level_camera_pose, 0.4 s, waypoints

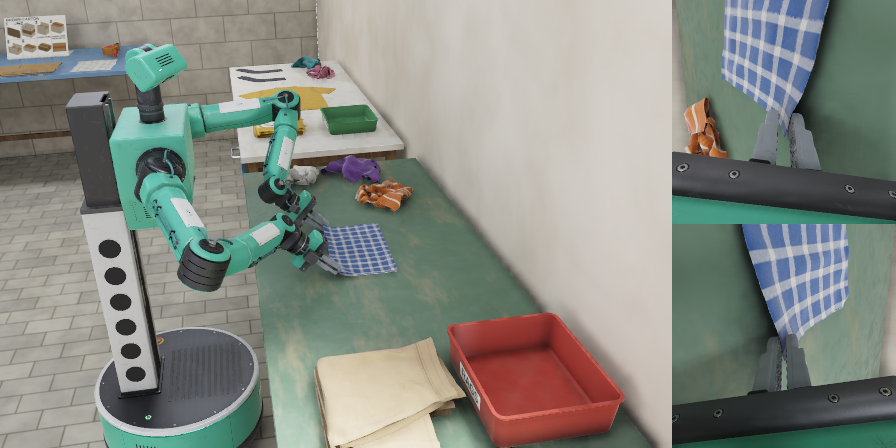R -30 942 1602, 73 67 12, 66 -74 12, 6. L -70 943 1885, 73 67 13, -66 74 -11, 12. Base. Camera 968, -1 45 89, 100 3 0
R493736650573567512566426512006 L483736721573567513434574489012 B500500500

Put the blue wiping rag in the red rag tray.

R485732649573567512566426512024 L475732720573567513434575489024
